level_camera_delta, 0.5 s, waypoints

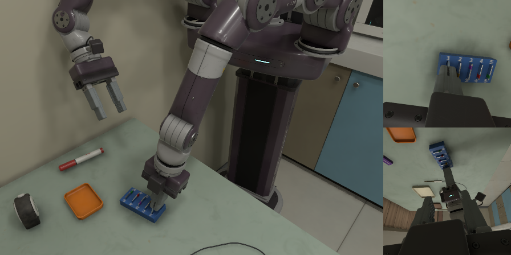R -195 386 560, 38 79 -48, 66 13 74, 46. L -85 571 430, -26 96 -6, -82 -20 53, 2. Camera 614, 0 62 79, 100 0 0

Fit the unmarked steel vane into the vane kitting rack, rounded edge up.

R499500501 L502502504495497485498
